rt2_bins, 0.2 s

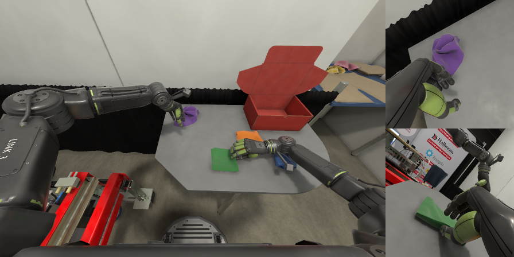R 411 -206 811, 0 67 -74, -1 74 67, 20, tips 15 29 124, 21 64 125, 4 64 125, -13 63 121, -28 66 109. L 567 55 893, -23 -25 -94, -97 6 22, 29, tips 15 -25 124, 21 -69 125, 4 -69 125, -12 -70 122, -28 -71 109. Base. Head 0 48. Camera 102 -2 1360, 67 0 -74, 0 -100 0

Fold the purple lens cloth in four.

0 128 129 128 128 128 128 185 128 127 128 128 129 128 128 129 128 128 129 128 128 129 128 128 128 128 128 128 128 177 128 128 128 128 128 128 128 128 128 128 128 128 128 128 128 128 128 128 128 128
